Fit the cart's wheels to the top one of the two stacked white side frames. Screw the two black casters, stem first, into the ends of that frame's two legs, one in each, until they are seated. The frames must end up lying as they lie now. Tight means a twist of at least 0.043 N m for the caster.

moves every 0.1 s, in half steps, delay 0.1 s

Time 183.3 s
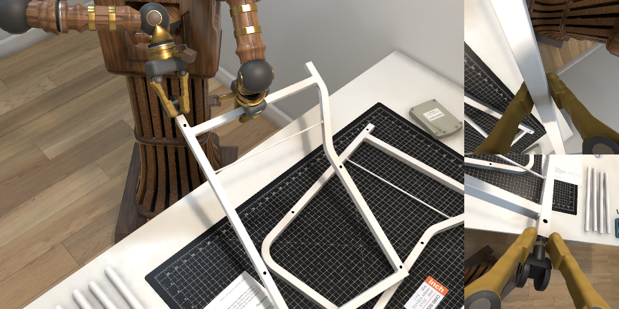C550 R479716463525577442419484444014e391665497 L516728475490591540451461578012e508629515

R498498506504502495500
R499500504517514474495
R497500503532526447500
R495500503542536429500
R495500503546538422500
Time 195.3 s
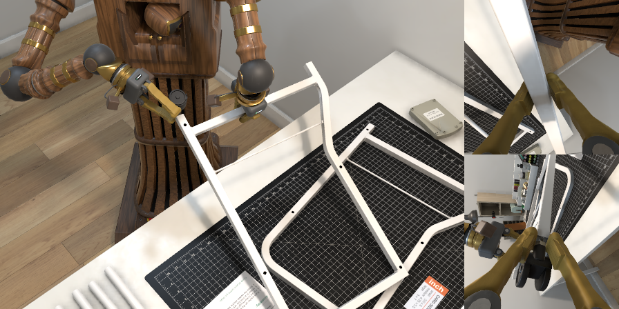C550 R477717462581536455478591534014e371733512 L516727475490591540451461578012e508629515

R505502510546538422500e548604581
R505500510546538422500e582614598
R507498511546538422500e622616617
R508498509543536426516e641596623
R506498508530526447500
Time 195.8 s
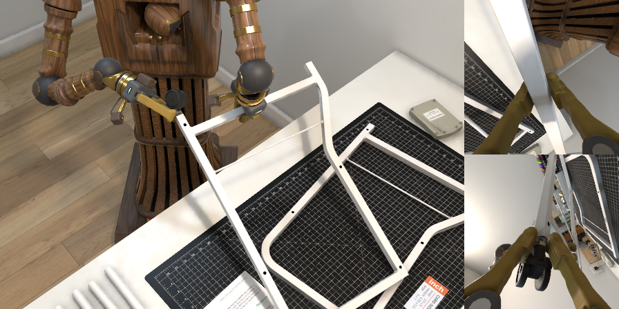C550 R477718462578507437543567561014e384758533 L516727475491591540451461578012e508629515

hold
R501500503
hold
hold
hold
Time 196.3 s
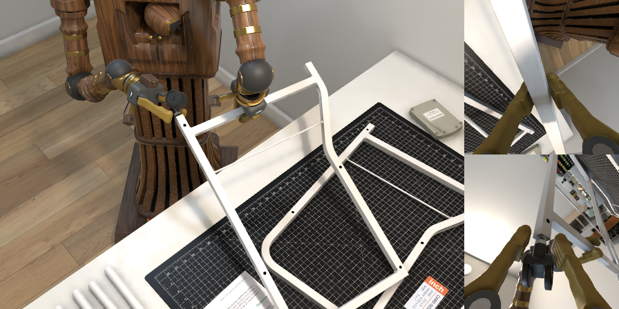C550 R477718463570498429564546562030e398766546 L516728475490591540451461578012e508629515

hold
R503498505478482535500
R503496505458466571500
R498496499444454595500
R494496498440450602500
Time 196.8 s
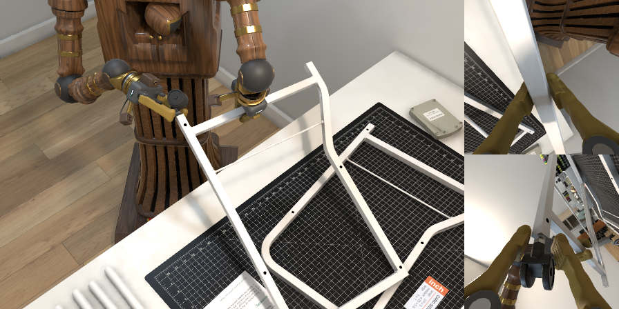C550 R478718463578506438542569559030e381755529 L516728475490591539451461578012e508629515

R496496499439448604500e399310356
R496494501439448604500
R497492501440448602500
R499492504440446602500e509334419
R501492504441448603500e536350434
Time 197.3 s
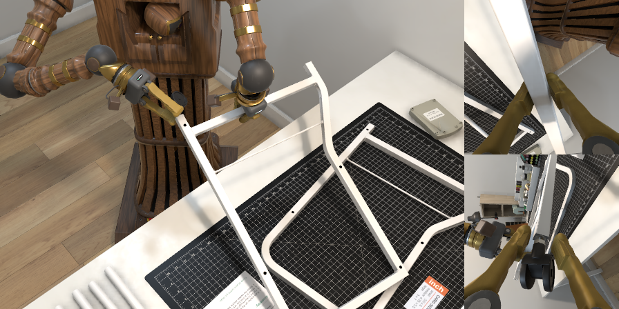C550 R478717462579542456466591524030e368723507 L516727475490591539451461578012e508629515

R504494506441448603500e560366446
R504494506440448602500
R504496506440448602500
R504496508440448602500
R504496508443452597500
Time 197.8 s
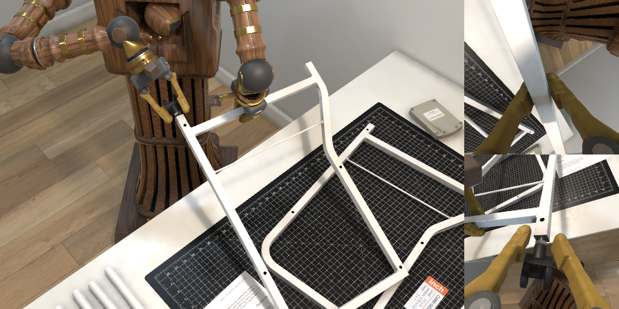C550 R479716462549574454413536465030e379691495 L516728475490591539451461578012e508629515

R503496505461468567500
R503496505481484534500
hold
hold
R501498504
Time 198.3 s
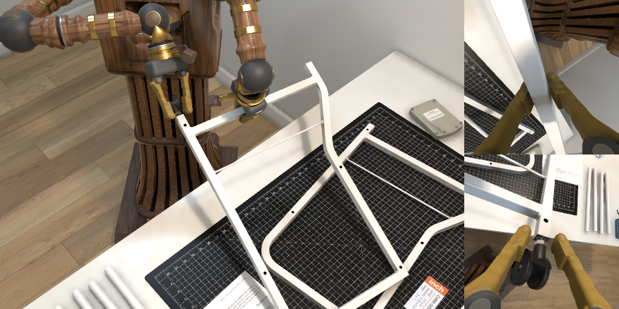C550 R479716462525578442420483443030e391676494 L516728475490591539451461578012e508629515

R501498504501502498492
R499498504
R499498504501502498480
R497498503
hold
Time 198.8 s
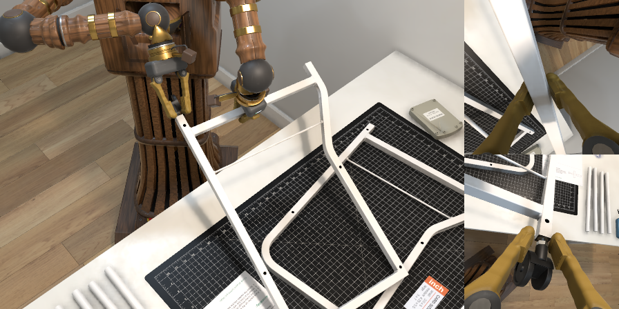C550 R479716462525577442419484444018e391676494 L516728475490591540451461578012e508629515

hold
R498500506503502497500
R499500504517514474494
R497500503532526447500e448574500
R495500503542536428500
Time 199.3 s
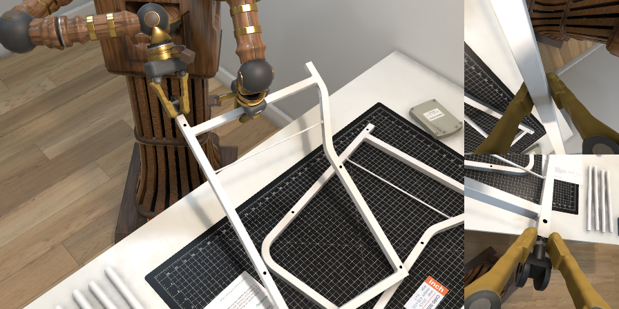C550 R479716462527578444417489446014e390677494 L516728475490591540451461578012e508629515

R493500502546540422500
R495500503547542421500
R497500503546540422500
R497502503546540422500
R497502503546540422500
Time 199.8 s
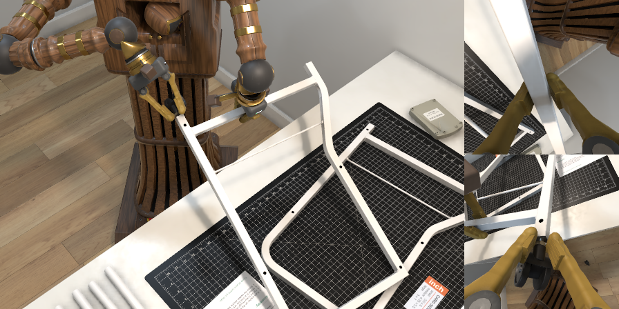C550 R478716462560568458421559483014e373701498 L516728475490591540451461578012e508628515

R498502506547540421500e467618544
R498502506547540421500
R500502506549540421500
R500502506548540423500
R502502507546540422500e525630571
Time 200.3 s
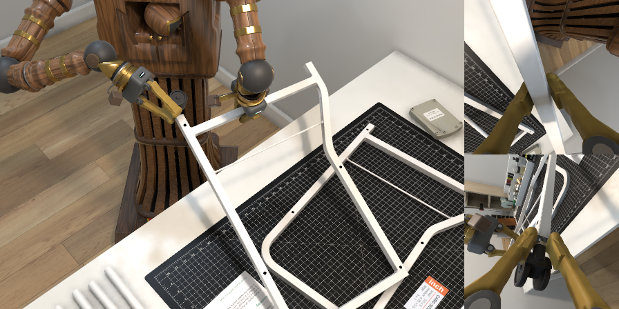C550 R477717462580543457465590525014e367722507 L516728475490591540451461578012e508629515

R501502509546540422500
R503502509547540421500
R505500510547540421500
R506500508547540421500
R506500508543536426516
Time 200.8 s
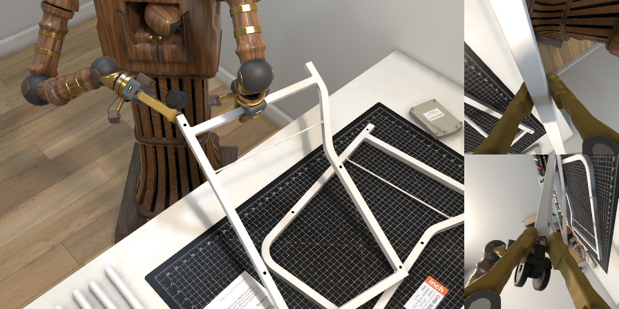C550 R477718462580511441532575558014e378752527 L516727475491591540451461578011e508629515

R504500508529526449500
hold
R501498503504504493500
R501498503
hold
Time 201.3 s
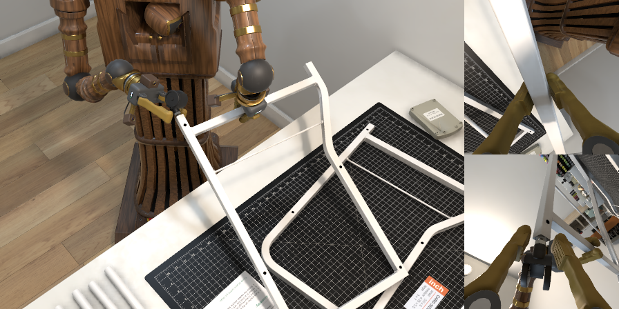C550 R477718463570498429564545562030e397765546 L516728475490591540451461578011e508629515

hold
R503496505478482537500
R503494503456464572500
R498494499441452597500
R494496498440450602500e365320339
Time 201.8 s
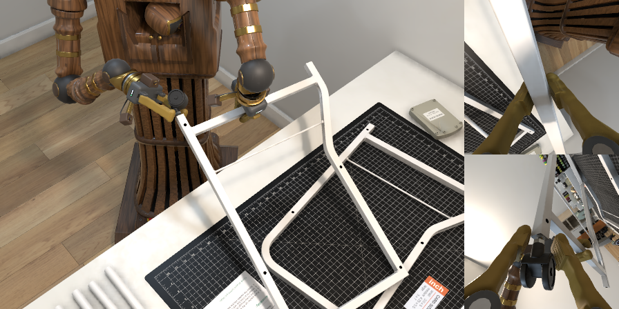C550 R478718463576504435549563561030e387760536 L516727475490591540451461578011e508629515

R496494499440448602500
R496492499439448604500
R497492501439446604500e478318405
R499492504439446604500e515334423
R503492505440446602500e539352437
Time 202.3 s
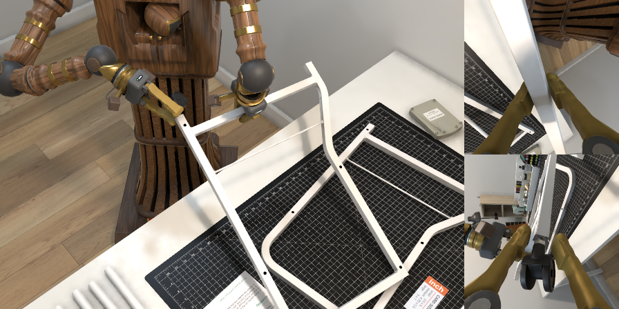C550 R478717462579542456465591525030e367721507 L516727475490591539451461578011e508629515

R503492505440448602500e556364449
R504494506440448602500
R504494506440450602500
R504496508440450602500
R504496508444452595500
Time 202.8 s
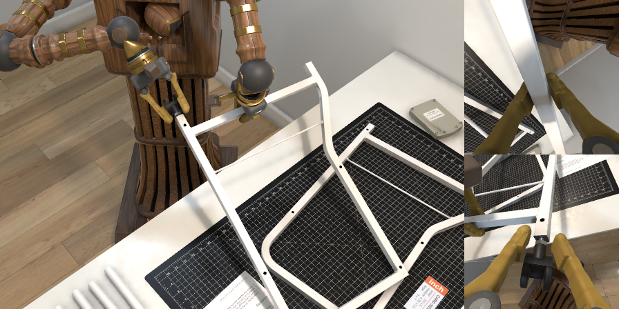C550 R479716462549574454413535465030e379689495 L516728475490591539451461578011e508629515

R503496505461468567500
R501496504481484534500
hold
hold
hold
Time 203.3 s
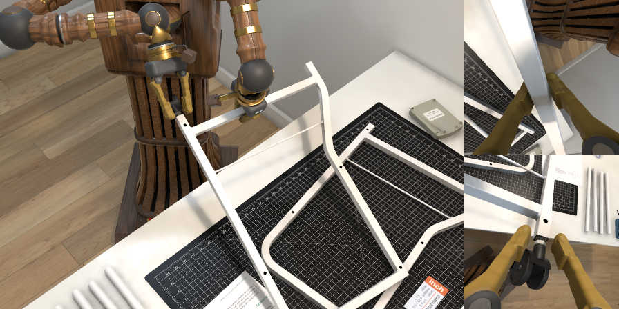C550 R479716462525577442419483443030e391674495 L516728475490591539451461578011e508629515

hold
R501498504500500500492
R501498504501500498479
hold
R499500504
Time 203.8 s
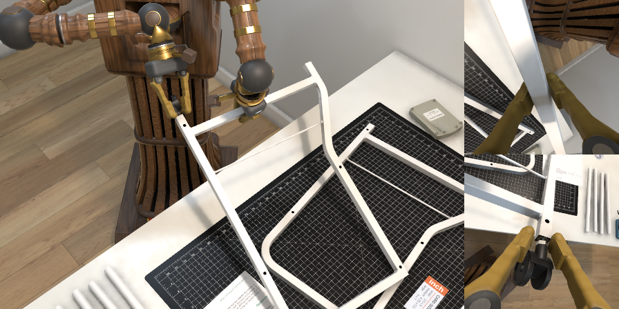C550 R479716462525577442419484443018e391674495 L516728475490591540451461578011e508629515

R501500504502500501500
R501500504503502497500
R499500504517514474494
R499500502532528447500e450570499
R497500501544536428500
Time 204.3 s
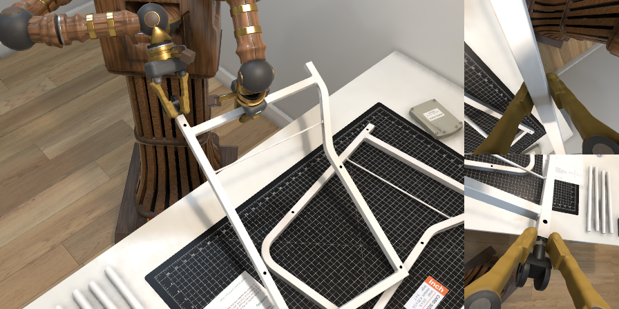C550 R479716462527578444417489445014e390676494 L516728475490591540451461578011e508629515

R496500501546538422504
R497500501547542421500
R497502503547542421500
R499502504549540421500e446612529
R498502506549540421500
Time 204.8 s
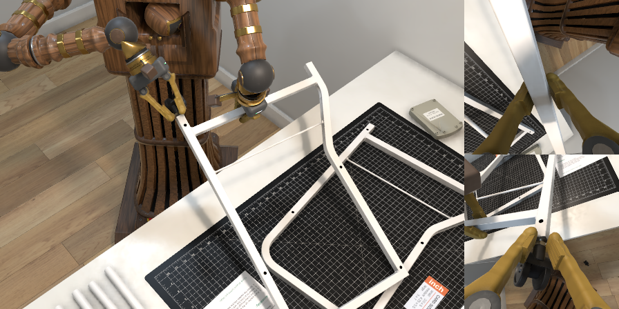C550 R478716462557570458418553478014e375694497 L516728475490591540451461578011e508629515

R500502506547540421500
R500504506546540422500
R500504506546540422500e491626554
R502502507549540421500
R504502508547540419500
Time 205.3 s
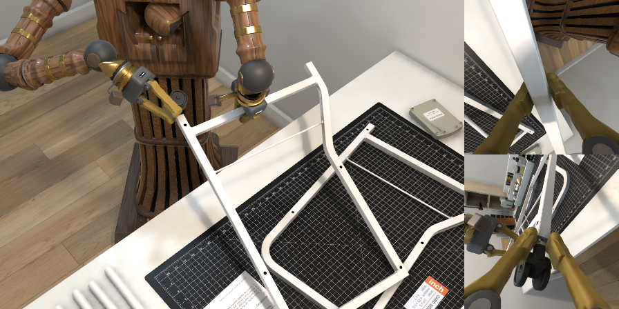C550 R477717461579543457464590525014e366719506 L516728475490591540451461578011e508629515

R504502508547540421500
R505502510547538421500
R507502511547538421500
R508500509547538421500
R508500509545538426516
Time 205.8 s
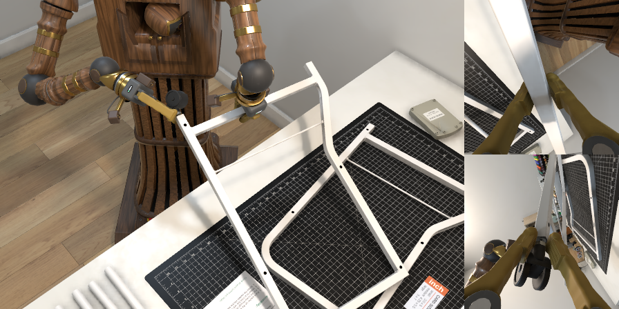C550 R477718462580511441531576557014e377751526 L516727475491591540451461578011e508629515

R506500506532526447500
R503500505
hold
hold
hold
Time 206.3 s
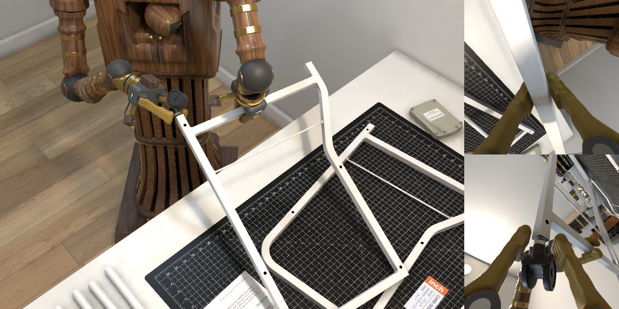C550 R478718462570498429564546562030e395765544 L516727475490591540451461578011e508629515

hold
R501496504478484535500
R499494502456466570500
R496494499442454595500e342348331
R493496496440450602500
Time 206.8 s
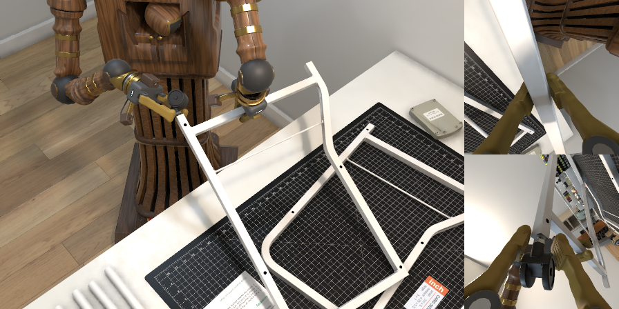C550 R479718463576503435549563561030e386759535 L516727475490591540451461578011e508629515

R496494501439448604500
R496494501439448604500e440302386
R496492501440448602500
R499492502440448602500
R501492504441448603500e541346438
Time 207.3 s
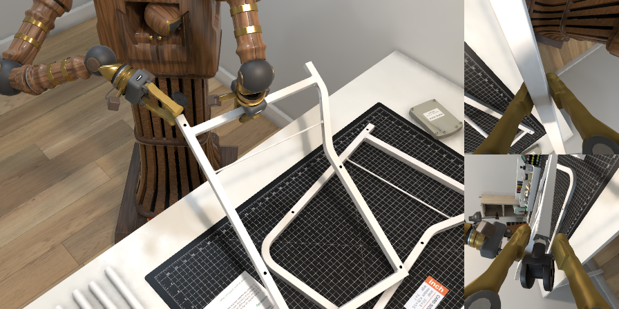C550 R478717462580541456466591524030e366720506 L516727475490591539451461578011e508629515

R503494505441448603500e560364450
R504494508441448603500
R506496506440448602500
R506496506440448602500
R504496506443452597500
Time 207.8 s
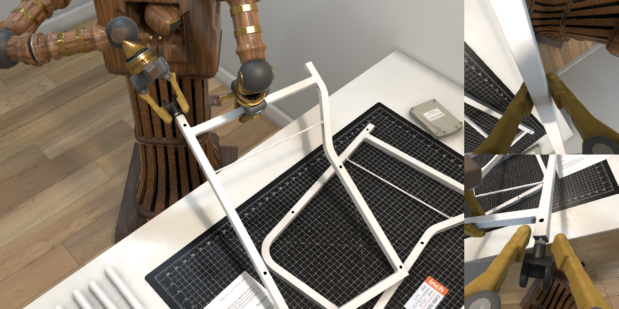C550 R478716462549574455414537465030e378687496 L516728475490591539451461578011e508629515

R503496505459468567500
R501496504481484534500
hold
hold
hold
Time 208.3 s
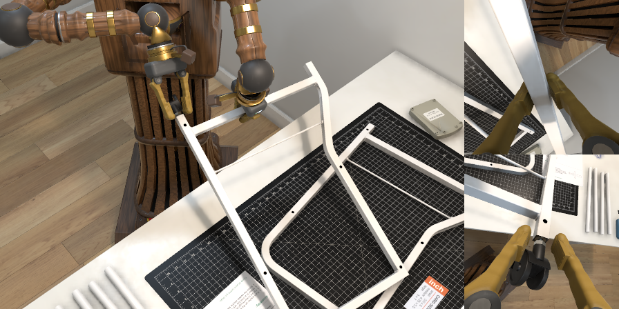C550 R479716462526578443419484443030e391673495 L516728475490591539451461578011e508629515

hold
R500498506498502499492e501520496
R500498506498502499479
hold
hold
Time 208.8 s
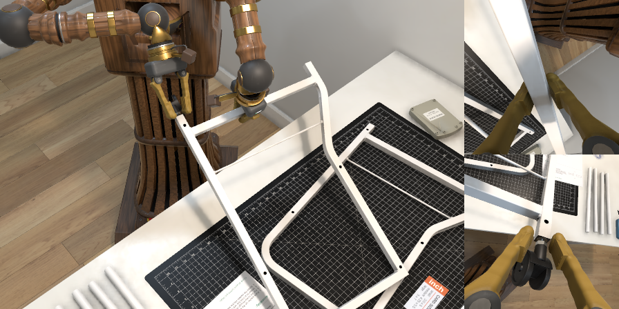C550 R479716462525577442419484444015e391674495 L516728475490591540451461578011e508629515

hold
R498500506504502495500
R499500504517514474494
R497500503532526447500
R495502503544536428504
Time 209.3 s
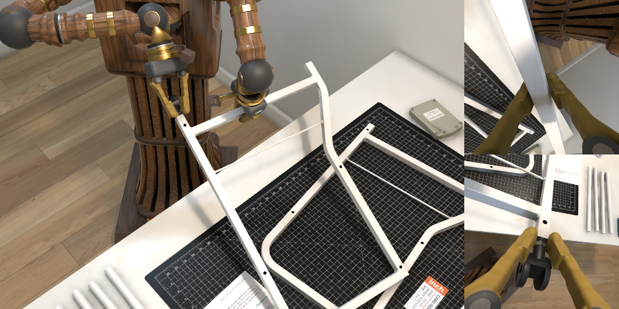C550 R479716462527578443417489445014e390675495 L516728475490591540451461578011e508629515

R495502503546538422500
R495502503546540422500
R497500503546540422500e443606519
R499502504549540421500
R498502506549540421500
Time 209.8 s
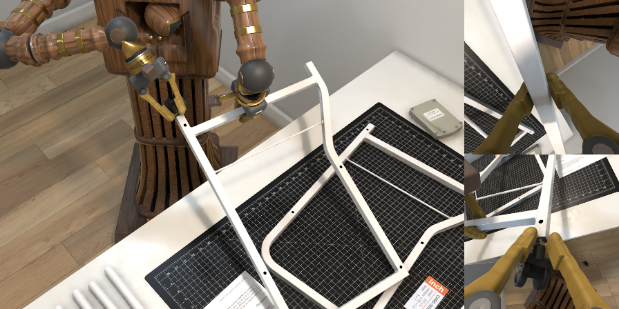C550 R478716462557570457418553478014e374693497 L516728475490591540451461578011e508629515

R498504506547540421500
R500504506546540422500
R502504507546540422500e487626553
R501504509549540421500
R503504509549538421500
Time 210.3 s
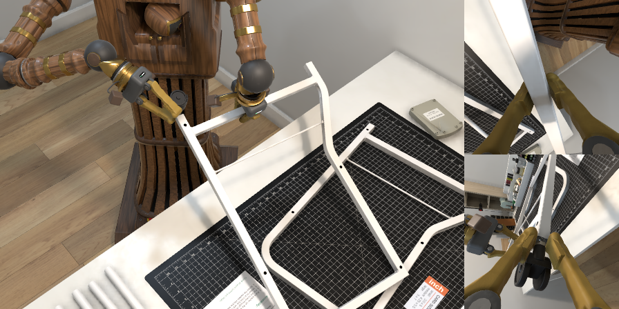C550 R477717461579543456465590525014e366718506 L516728475490591540451461578011e508629515

R503502509547538421500
R505502510546538422500
R509500511547540421500
R509500511547540421504
R510498509546538424517
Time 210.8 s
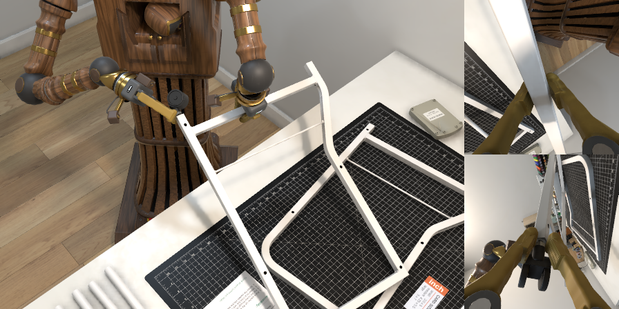C550 R477718462580512441531576557013e375750525 L516727475491591540451461578011e508629515

R506498508531526449500
R504498506515512473500
hold
R501500503
hold
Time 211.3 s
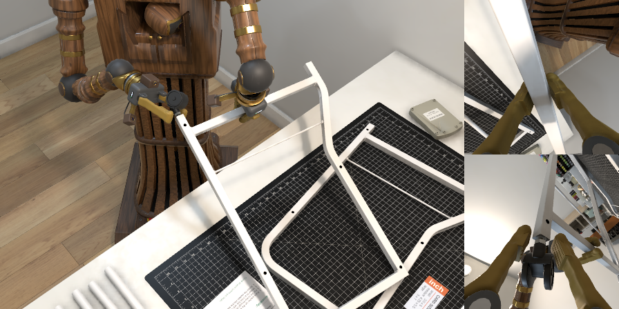C550 R478718463570498429564545562030e394764543 L516727475490591539451461578011e508629515

hold
hold
hold
hold
R503496505478482537500
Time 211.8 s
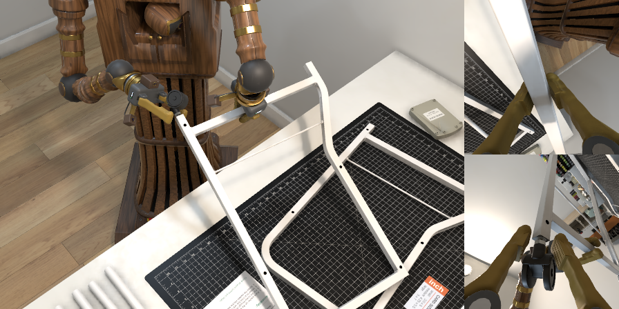C550 R478718462570498429564545562030e394764543 L516727475490591539451461578011e508629515

R501494503456464572500
R496492499441452597500e345340330
R492494498440450600500
R496494501440448602500
R496492499439448604500
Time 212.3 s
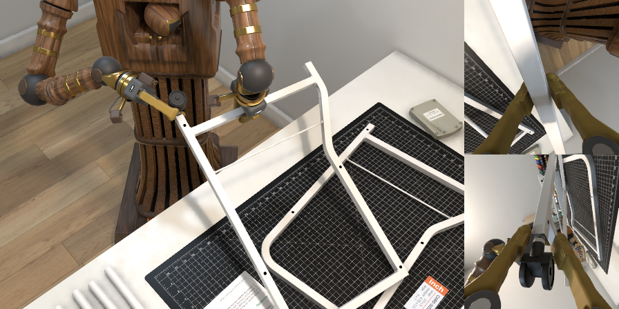C550 R478718462583521448509587549030e368735514 L516727475490591539451461578011e508629515

R496492499439448604500e485310409
R499490502439448604500e520330426
R503492505440448602500e542350442
R504492506440448602500e562364453
R504494506440448602500
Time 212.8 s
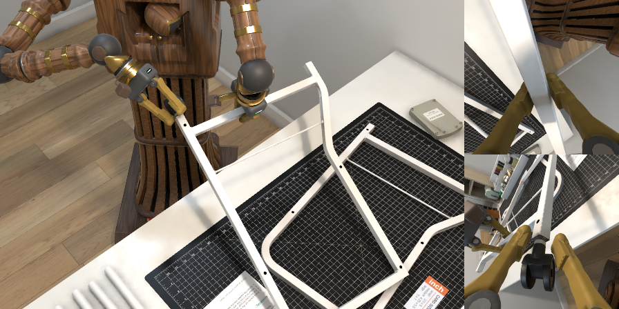C550 R478717462570558459437577500030e368703500 L516727475490591539451461578011e508629515

R504494508441448603500
R506496508440450602500
R504496508443452597500
R504496506459468567500
R501496504481484534500
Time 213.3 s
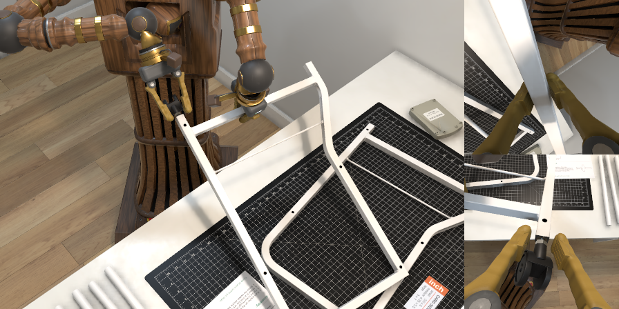C550 R479716462533578446414501448030e387675495 L516728475490591539451461578011e508629515

hold
hold
hold
hold
R501498504501500498492
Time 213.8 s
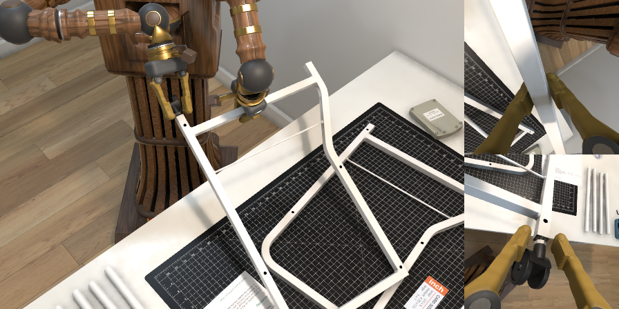C550 R479716462525577442419483443030e391671495 L516727475490591539451461578011e508629515

R501498503501500498479
hold
hold
hold
R500500506503502497500
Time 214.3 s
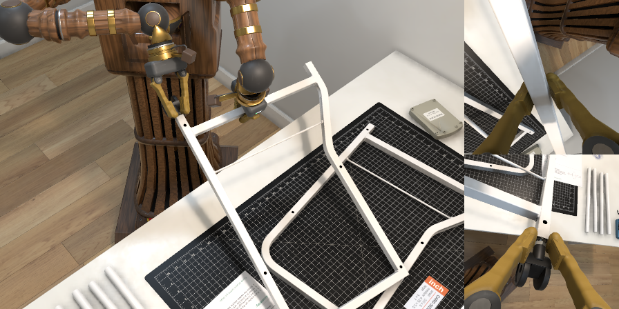C550 R479716462526577442419484443014e391671495 L516728475490591539451461578011e508629515

R499500504516512476494
R497500503531524451500e449568496
R495500503541534433500
R495500503544538428500
R497498503545540426500
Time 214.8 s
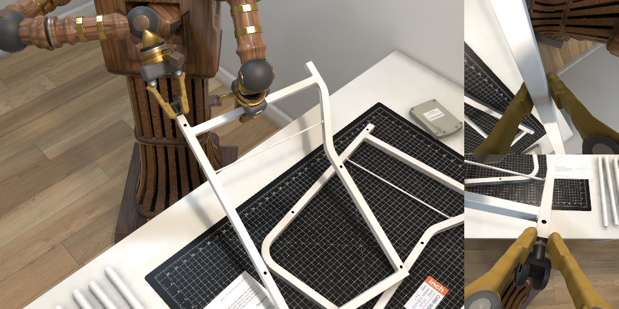C550 R479716462538578450413512453015e384679495 L516728475490591540451461578011e508629515

R497500503545538426500
R497500503543538426500
R496502505543538426504e453606527
R498502506542538428500
R500502506544536428500
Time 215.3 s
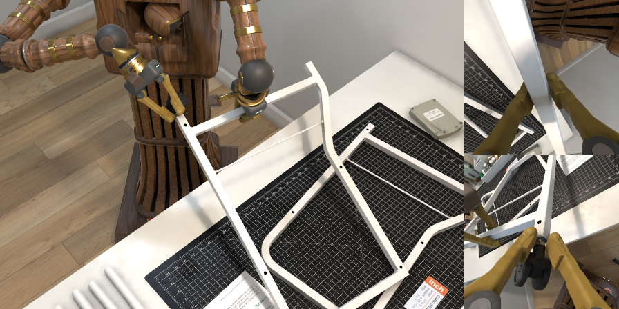C550 R478716461566563459429570493014e370698499 L516728475490591540451461578011e508629515

R500502506544536428500
R502502507545536426500e493622548
R501502509543536426500
R503502509543536426500
R505502510543536426500
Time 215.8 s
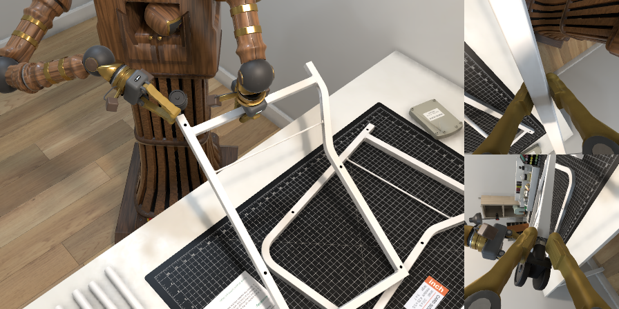C550 R477717461582535454481592536014e365724509 L516727475490591540451461578011e508629515

R505502510545536426500
R510500509543536426504
R508500509541534431517
R508498509528524452500
hold
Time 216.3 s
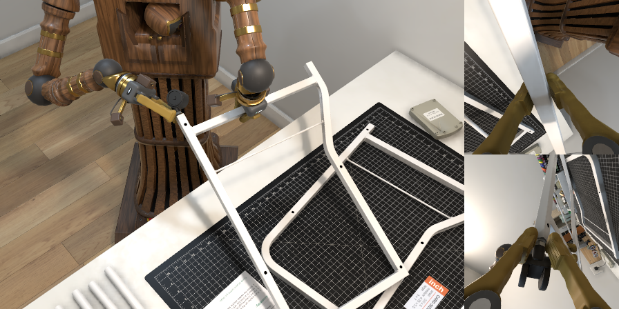C550 R477718462578506438543568560017e379755530 L516727475490591540451461578011e508629515

R501498503504504493500
hold
hold
hold
R503496505479484533500
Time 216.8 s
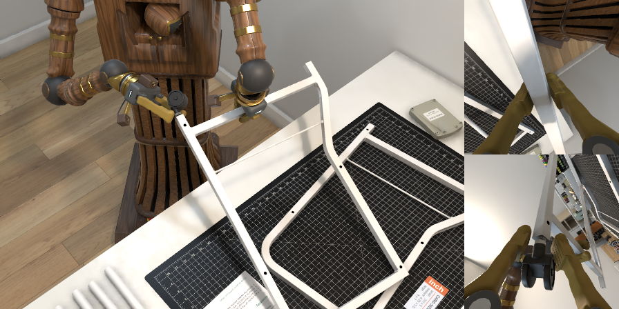C550 R478718462575502434553558562030e385759535 L516727475490591539451461578011e508629515

R501496503458468566500
R496494499443456591500
R492496498444452595500e405306372
R496494501443452597500
R497492501443452597500
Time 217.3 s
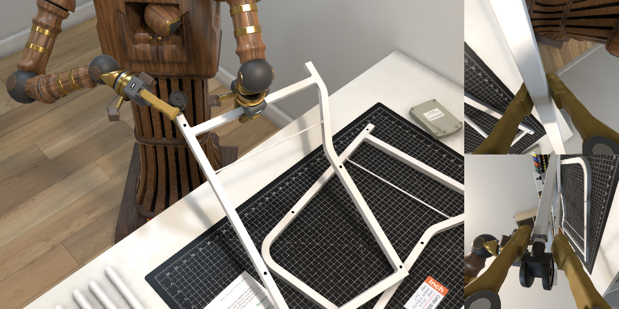C550 R478717462583522449506588547030e368736515 L516727475490591539450461578011e508629515

R499492502443450597500
R499492502443450597500e530346440
R503492505443450597500
R504492506444452595500
R506494506444452595500
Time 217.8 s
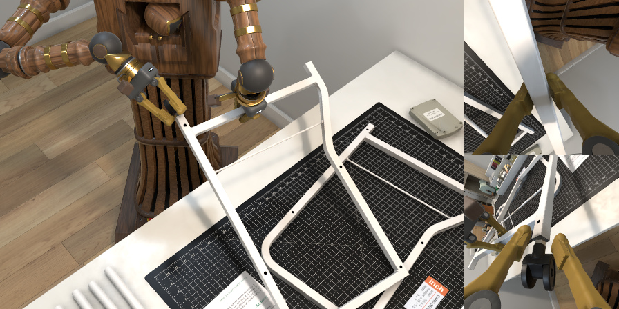C550 R478716461568560459432573495030e368699500 L516728475490591539451461578011e508629515

R506496506444452595500
R504496508444452595500
R504496508446456590500e586424494
R502496507463470564500
hold
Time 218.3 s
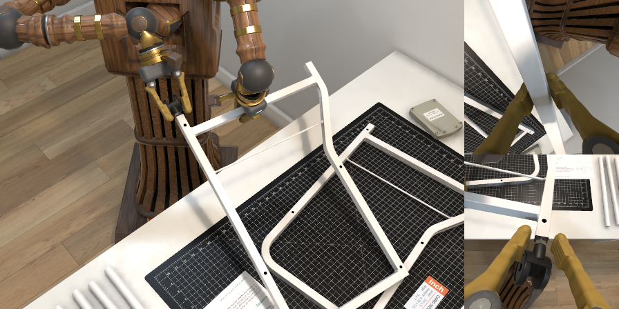C550 R479716462533578447415500448030e386673496 L516728475490591539451461578011e508629515

hold
hold
R501498504500500500500
R503498505500500500492
hold
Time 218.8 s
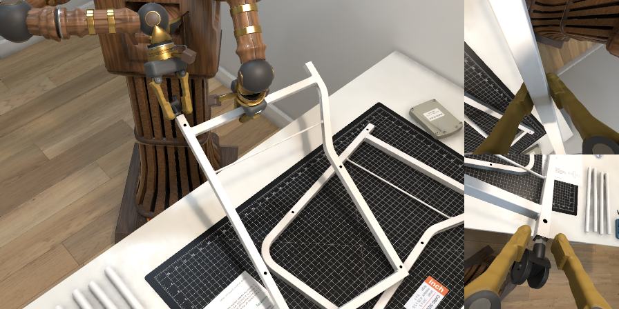C550 R479716462525578442419484443030e391670496 L516728475490591539451461578011e508629515

R501500504500500500479
hold
hold
hold
hold
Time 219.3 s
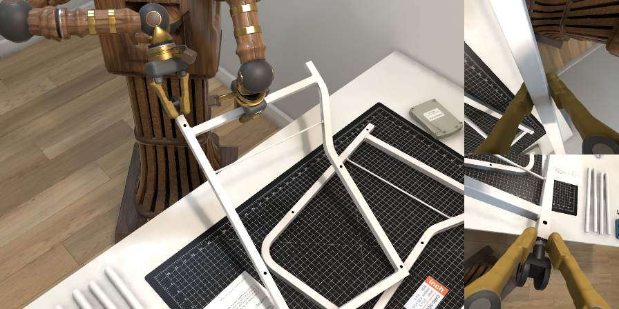C550 R479716462525578442419484443014e391670496 L516728475490591540451461578011e508629515

hold
R498498506503502497495
R499498504516514476500
R497498503531526451500
R495500503541534433500
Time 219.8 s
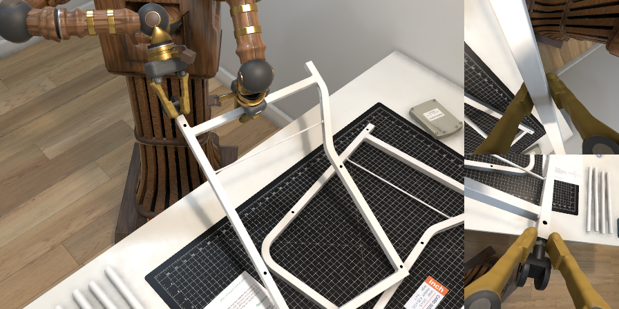C550 R479716462527578444417489445013e390671495 L516728475490591540451461578011e508629515

R493500502543536426504
R495500503543538426500
R496500505545538426500e439602514 Le500524473
R498502506544538428500
R498502506545538426500
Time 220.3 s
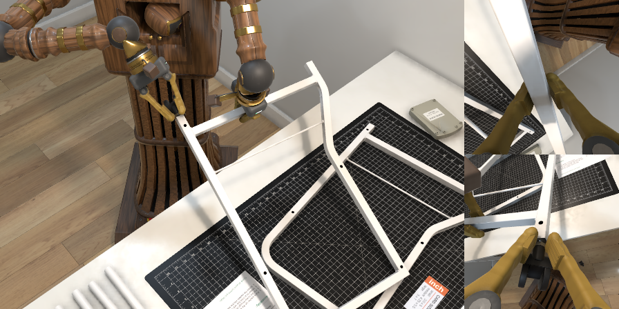C550 R478716461555571457417550475013e374687497 L516728475490591540451461578011e508629515

R498502506543538426500
R499504508545536426500
R501504509545536426500
R501504509545536426500e493624546
R503504509543536426500e508632553
